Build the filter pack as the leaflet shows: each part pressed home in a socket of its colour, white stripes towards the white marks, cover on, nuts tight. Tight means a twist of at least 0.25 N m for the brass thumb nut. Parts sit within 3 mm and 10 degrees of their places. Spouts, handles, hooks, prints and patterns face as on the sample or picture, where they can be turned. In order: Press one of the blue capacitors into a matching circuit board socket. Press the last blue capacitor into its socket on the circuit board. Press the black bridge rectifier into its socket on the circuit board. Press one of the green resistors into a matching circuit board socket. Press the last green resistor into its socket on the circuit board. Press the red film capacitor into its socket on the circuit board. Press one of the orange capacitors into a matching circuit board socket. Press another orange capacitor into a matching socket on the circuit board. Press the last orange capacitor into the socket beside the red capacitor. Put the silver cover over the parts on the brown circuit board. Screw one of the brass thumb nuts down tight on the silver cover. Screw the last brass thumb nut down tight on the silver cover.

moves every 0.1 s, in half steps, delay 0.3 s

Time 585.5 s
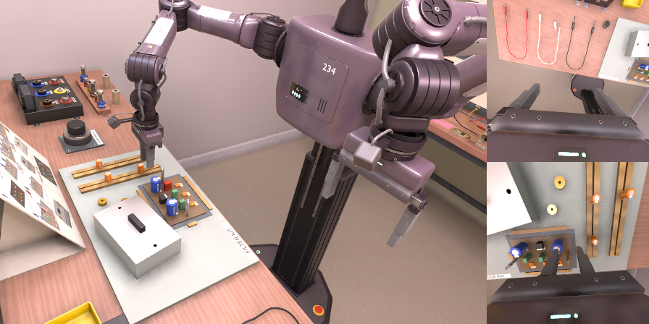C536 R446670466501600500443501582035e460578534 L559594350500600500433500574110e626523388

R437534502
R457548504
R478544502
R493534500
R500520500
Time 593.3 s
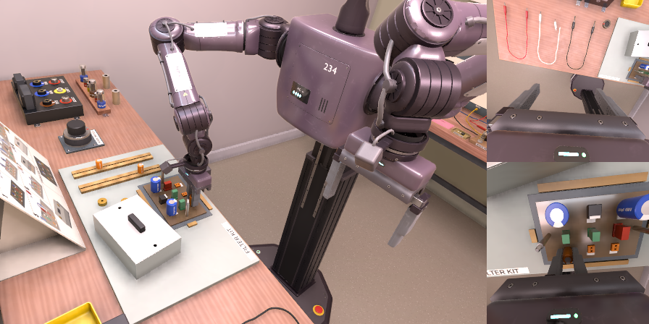C536 R489691451500600500442500582018e458590510 L560594350500600500433500574110e625523388

hold
hold
hold
hold
R501500502
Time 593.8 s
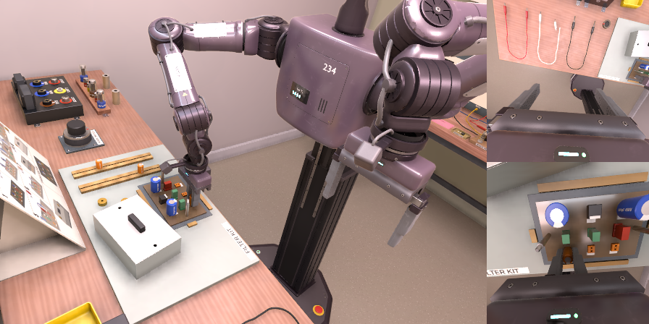C536 R489691451500600500442500582018e458590510 L560594350500600500433500574110e626523388

hold
hold
hold
hold
hold
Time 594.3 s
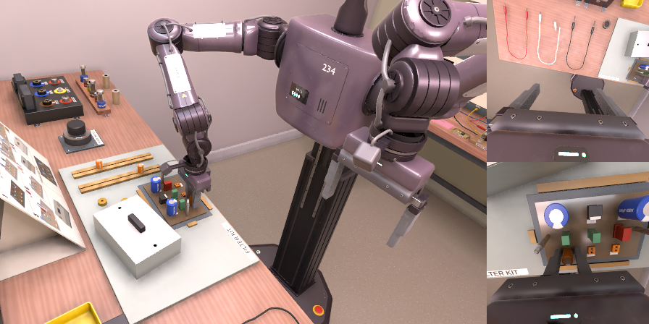C536 R489692451500600500442500582028e458590510 L559594350500600500433500574110e626523388

hold
R501490502
R502476503
R499454503
R497438502500500500507e497466507
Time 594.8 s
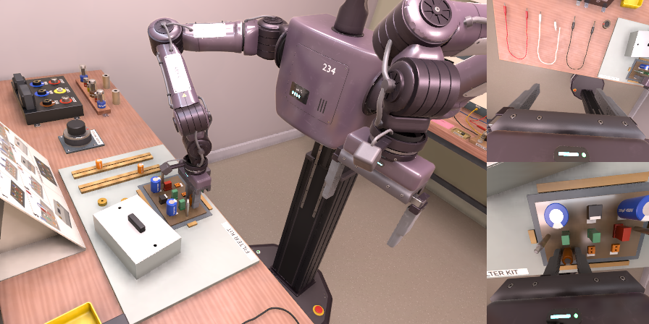C536 R489690451500600500442500582028e458590510 L559594350500600500433500574110e626523388

R482438509
R461448518
R436468527
R414488536
R404498543
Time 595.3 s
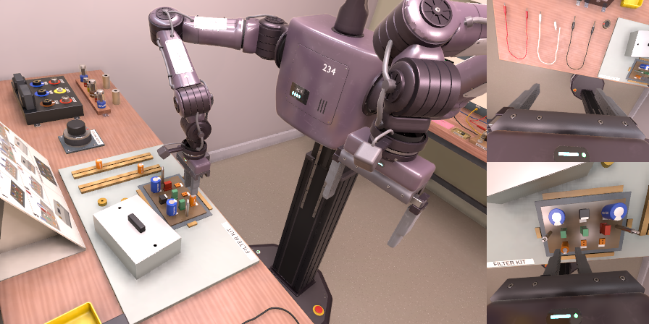C536 R483676453500600500442500581035e457582516 L560594350500600500433500574110e626523388

R399500543e508492550
R398498542e508492538
R398498542e507492529
R399500543
R398498542
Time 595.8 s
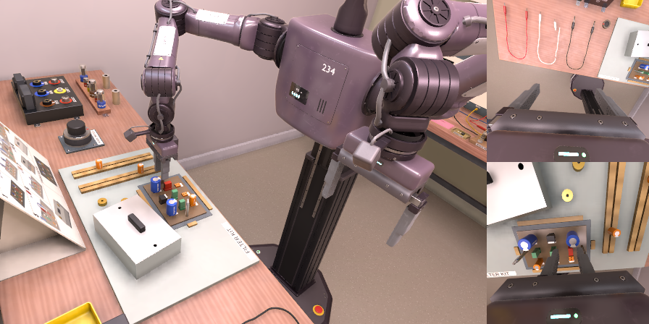C536 R458675463501600500442501581035e459580532 L559594351500600500433500574110e626524388

R399498543
R401498542
R402500539
R408502538
R425512531e494500468
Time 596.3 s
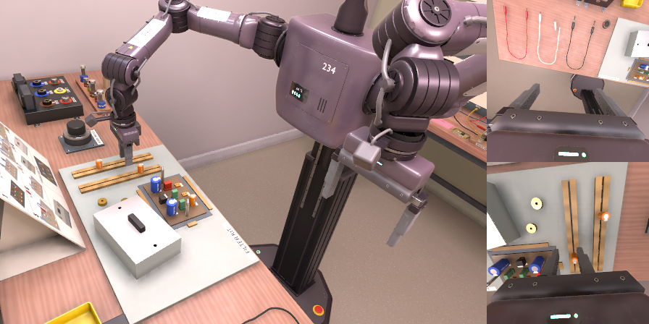C536 R429675474501600500442501582035e460579536 L559594351500600500433500574110e626523388

R446526523
R468532513
R487532506
R498524501
R503512501
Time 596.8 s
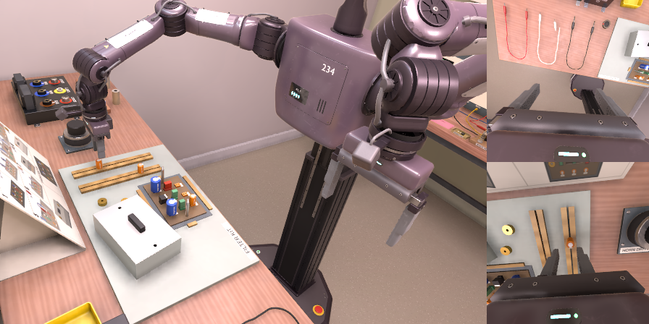C536 R410680482501600500442501581035e459581530 L559594351500600500433500574110e626524388

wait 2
R503498501
hold
R503500501
R503504501
R504510502
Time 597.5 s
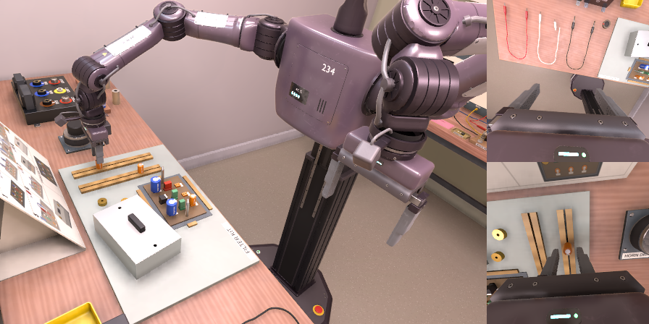C536 R410684482500600500442500582035e458583529 L559594351500600500433500574110e626523388

R506520501
R504528500
R503526501
R503518501500498500500
R503510501
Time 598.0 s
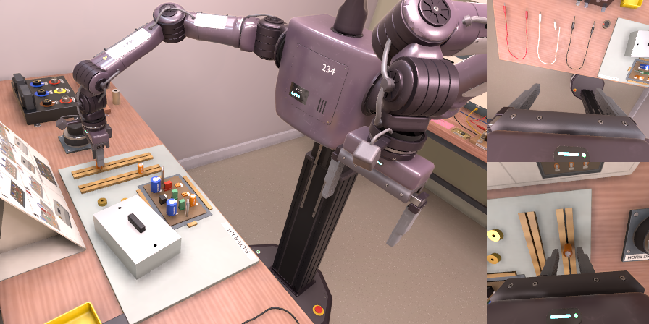C536 R410690482500600500442500582035e458585528 L559594351500600500433500574110e626523388

R503504501
hold
hold
R503498501500500500465
hold
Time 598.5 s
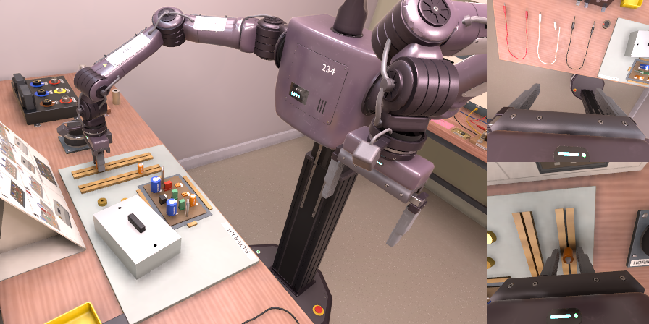C536 R410692482500600500441500581035e458586527 L559594351500600500433500574110e626523388

hold
hold
hold
hold
hold
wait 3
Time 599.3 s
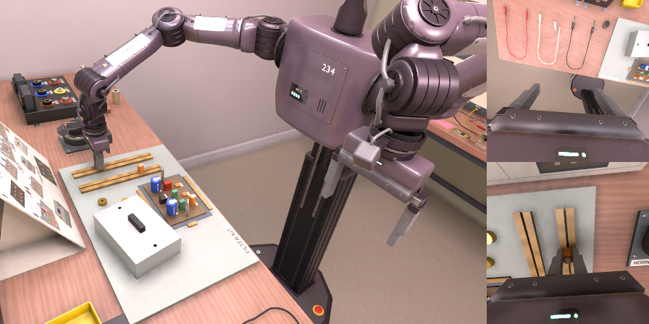C536 R410692482500600500441500581018e458587526 L559594351500600500433500574110e626523388

R501488502
R504476502
R511456498
R520440494
R543434489
R569438482e508472531 Le492498498
R587454477e507476526
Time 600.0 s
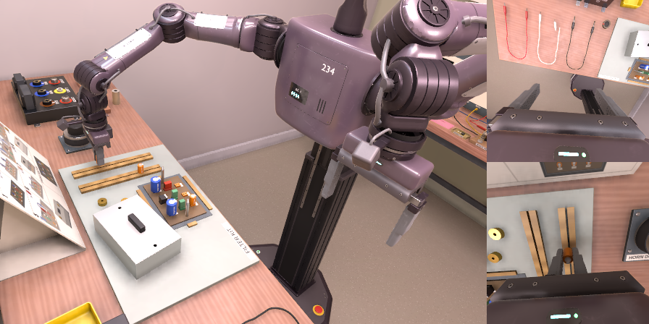C536 R413682481500600500441500581018e459583530 L559594351500600500433500574110e626523388

R597470473
R602484470
R605492468
R606496470
R606498470
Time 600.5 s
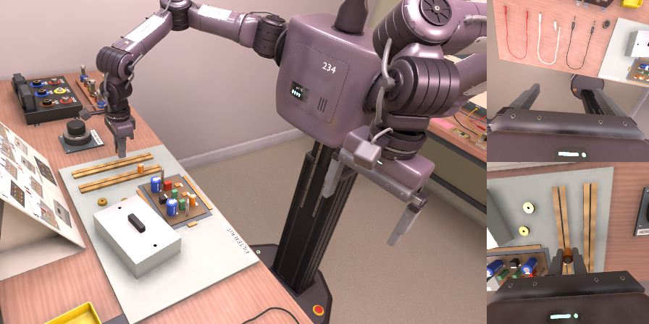C536 R438672474500600500441500581018e461578539 L559594351500600500433500574110e626523388

R606504470e493500474
R605508471
R596516472
R586526475
R572540480
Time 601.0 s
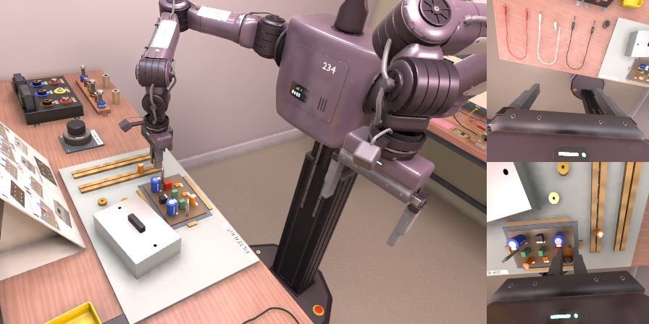C536 R467674465500600500441500581018e460579535 L559594350500600500433500574110e626523388

R555550486
R533546493e496516467
R513538499e497510481
R503522501e500514493
R501512502e500506496
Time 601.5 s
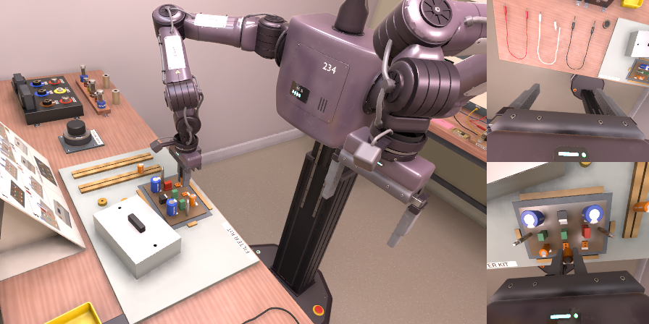C536 R482684461500600500441500581018e458585524 L559594350500600500433500574110e626523388

Re500500496
R501500502
hold
hold
hold
hold
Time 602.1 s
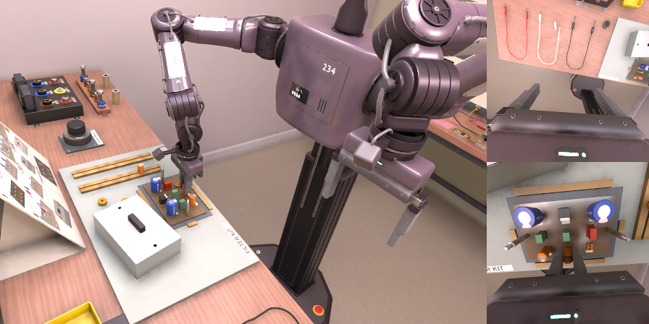C536 R482688461500600500441500581018e458586523 L559594350500600500433500574110e626523388

hold
R501502502
R500508500
R501510502
R499510503
R501512502
R502512503
R500514504
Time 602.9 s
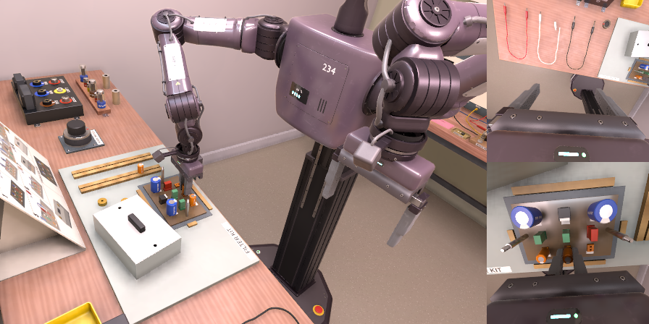C536 R482690461500600500441500581018e458587522 L559594350500600500433500574110e626523388

R500516504
R500520504
R502522506
hold
hold
